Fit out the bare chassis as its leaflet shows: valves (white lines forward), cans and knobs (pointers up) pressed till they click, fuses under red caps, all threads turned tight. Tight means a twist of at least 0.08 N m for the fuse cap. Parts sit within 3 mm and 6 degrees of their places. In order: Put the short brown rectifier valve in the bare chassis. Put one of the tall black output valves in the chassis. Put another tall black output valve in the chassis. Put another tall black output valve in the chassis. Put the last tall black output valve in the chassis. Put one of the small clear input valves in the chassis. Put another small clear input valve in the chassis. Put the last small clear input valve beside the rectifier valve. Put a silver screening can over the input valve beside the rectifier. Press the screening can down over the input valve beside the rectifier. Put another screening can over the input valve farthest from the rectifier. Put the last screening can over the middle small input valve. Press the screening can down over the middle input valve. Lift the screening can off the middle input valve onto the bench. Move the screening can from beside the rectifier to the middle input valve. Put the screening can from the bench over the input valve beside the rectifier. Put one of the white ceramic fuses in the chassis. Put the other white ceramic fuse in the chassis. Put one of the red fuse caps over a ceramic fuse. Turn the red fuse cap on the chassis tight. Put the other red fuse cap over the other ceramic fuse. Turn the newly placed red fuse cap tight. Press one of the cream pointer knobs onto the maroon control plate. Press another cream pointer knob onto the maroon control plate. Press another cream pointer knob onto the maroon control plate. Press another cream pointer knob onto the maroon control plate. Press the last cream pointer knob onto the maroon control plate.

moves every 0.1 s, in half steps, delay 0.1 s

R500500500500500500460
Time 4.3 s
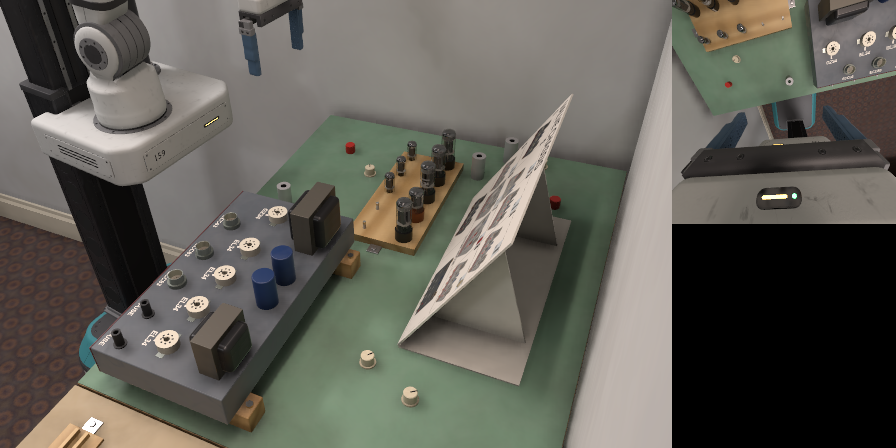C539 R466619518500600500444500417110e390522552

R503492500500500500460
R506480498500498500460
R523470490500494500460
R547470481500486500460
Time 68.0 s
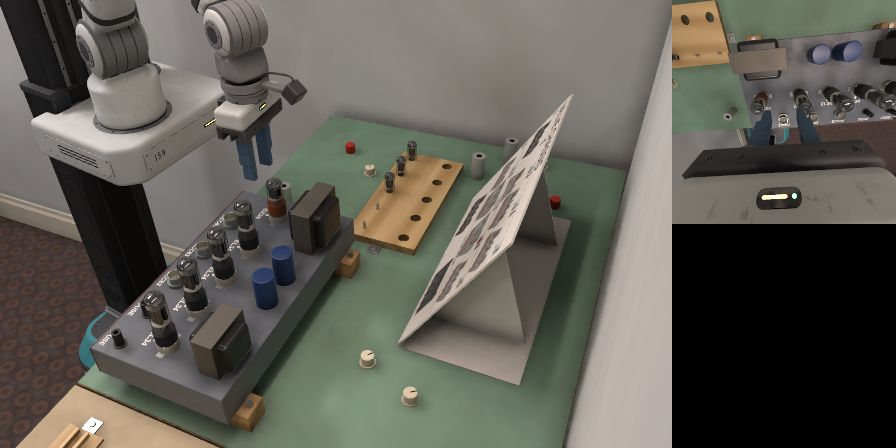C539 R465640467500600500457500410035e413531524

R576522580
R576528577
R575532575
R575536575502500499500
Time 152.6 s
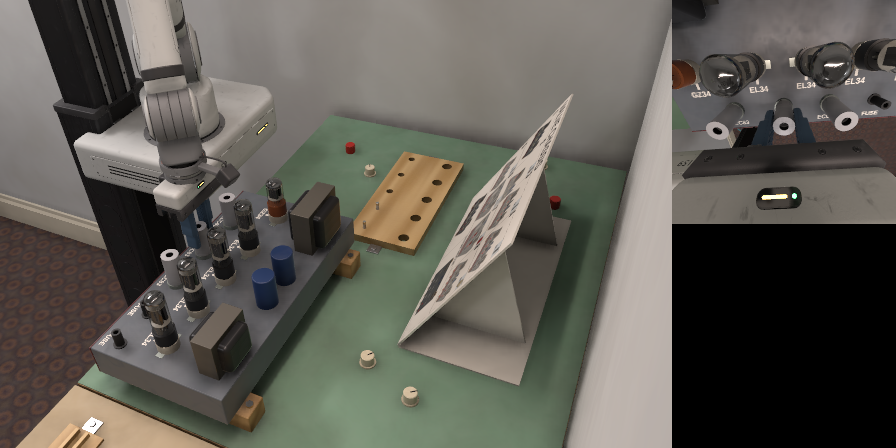C539 R435667455499600501457500410027e423529500

R500526500500500500500
hold
hold
hold
R500514500
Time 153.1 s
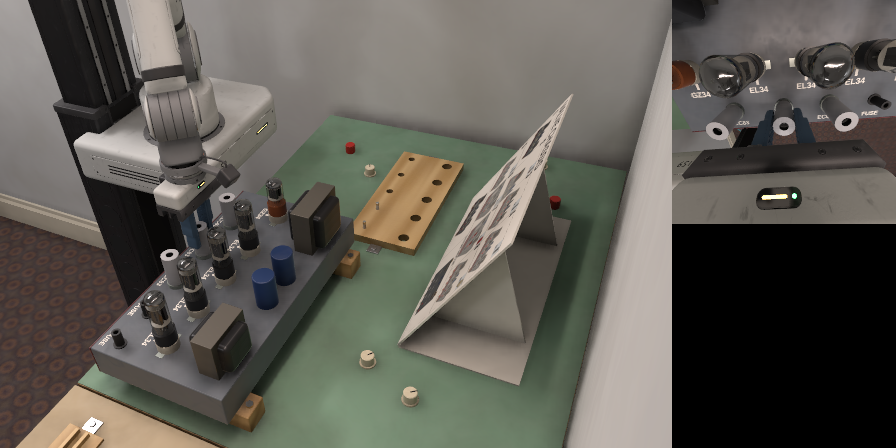C539 R435667455499600500457500410027e423529500

R500504500
R500498500
R500494500
hold
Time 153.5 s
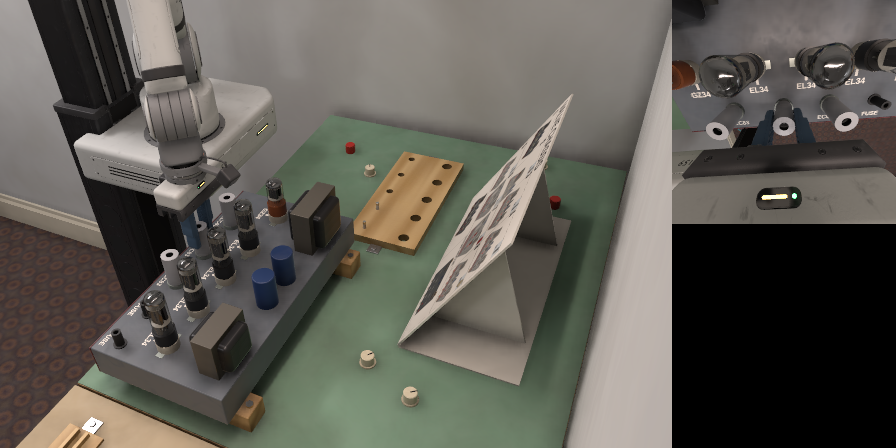C539 R435667455499600501457500410027e423529501

hold
hold
R500502500
R498504501500500500513
hold
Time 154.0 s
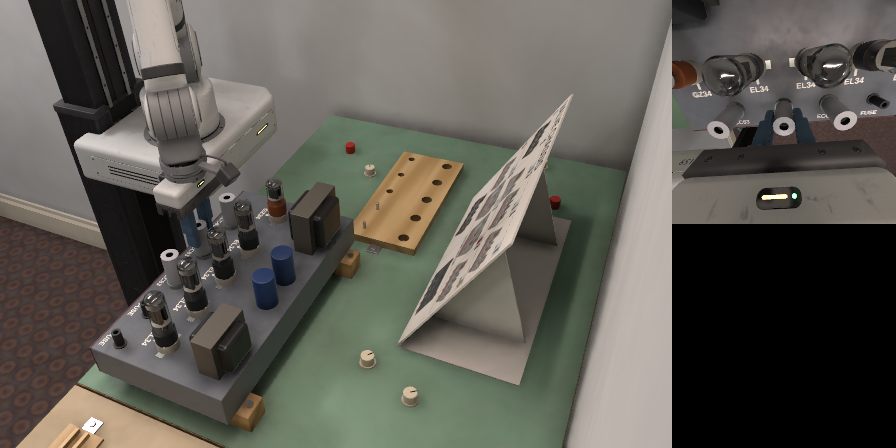C539 R435667455499600501457500410027e423529501

hold
R500500500
R500498500
R500490500
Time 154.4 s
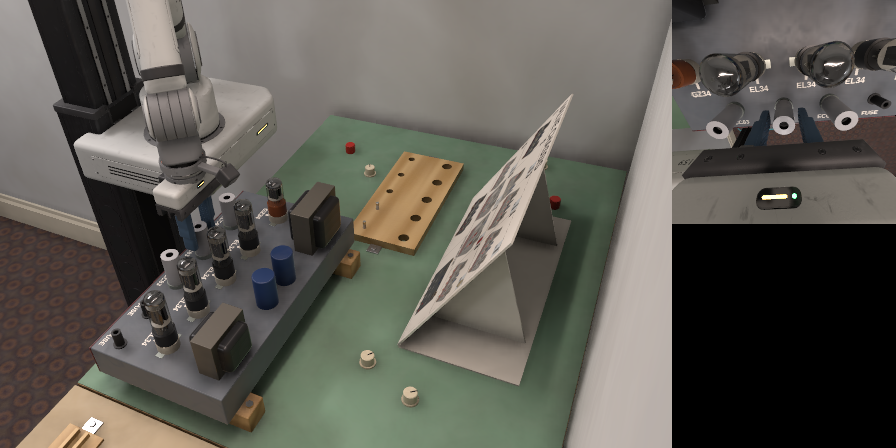C539 R435667455499600501457500410040e423529501

R500482500
R500470500499500498500
R500464500
R500470500
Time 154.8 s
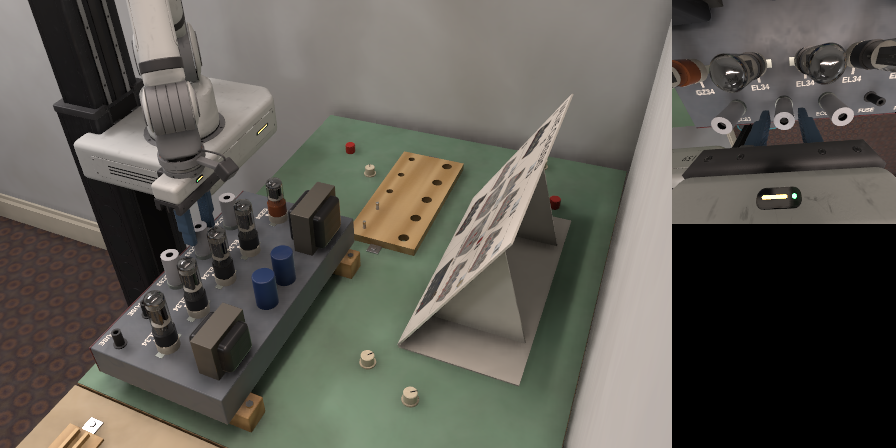C539 R435662455500600500457500410040e421527506

R500482500
R502492499
hold
hold
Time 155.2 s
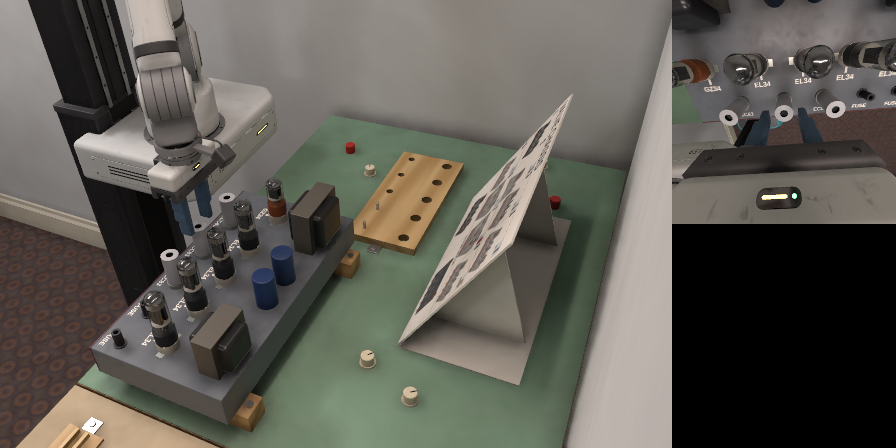C539 R435659455500600500457500410040e421526508

R500500500500500500472
hold
hold
hold
hold
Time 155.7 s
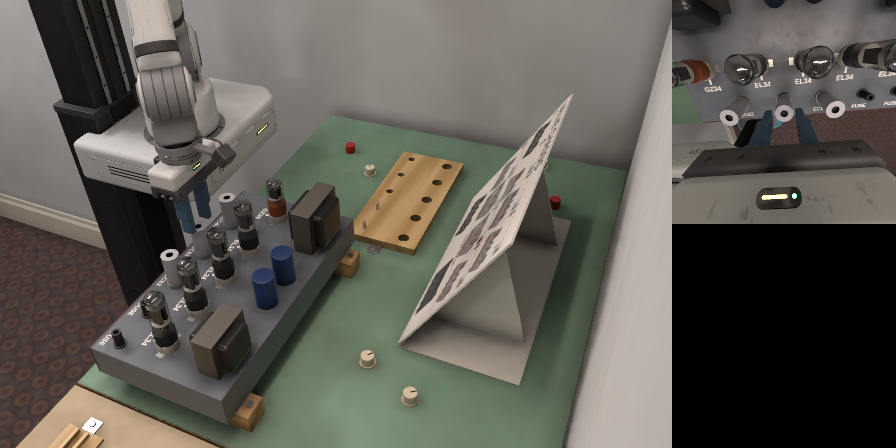C539 R435659455500600500457500410018e421526508

hold
hold
R500504500
R500508500
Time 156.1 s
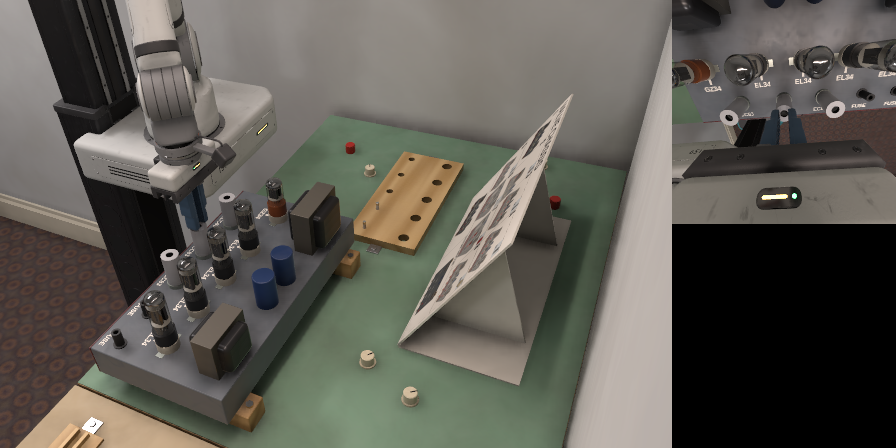C539 R435659455500600500457500410012e421526508

R500510500
R500508500
R500506500
hold
hold
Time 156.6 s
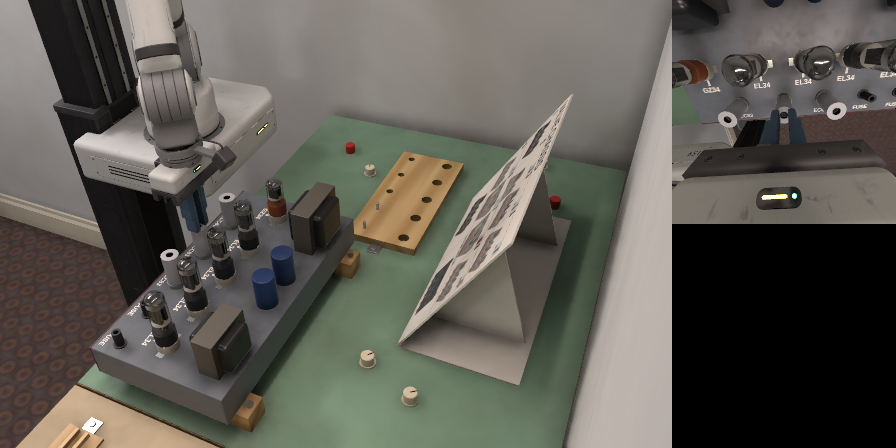C539 R435660455500600500457500410012e421527507

R500512500
R500516500
R500522500
R500526500
R500532500
R500538500
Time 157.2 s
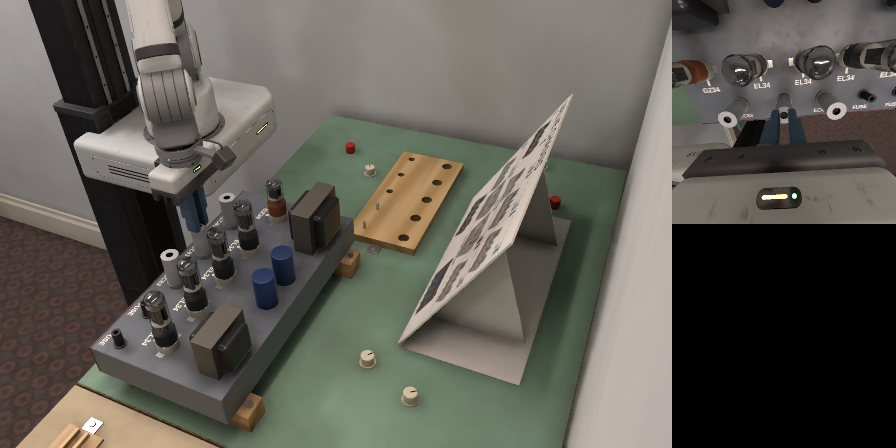C539 R435660455500600500457500410012e421527507

R500542500
R500546500
R500548500
R501502494
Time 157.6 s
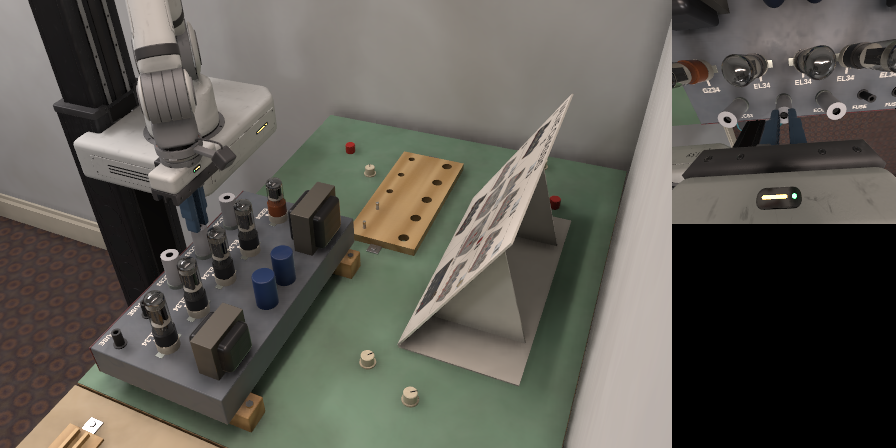C539 R435660455500600500457500410012e421527506

hold
hold
hold
hold
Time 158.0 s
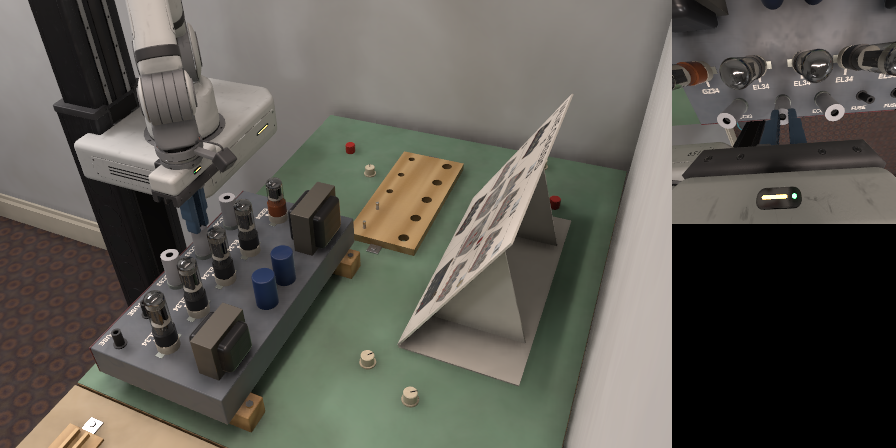C539 R435660454500600500457500410012e421527507

R499512503499500498500
R499520506
R499508506
R499498506500500500528
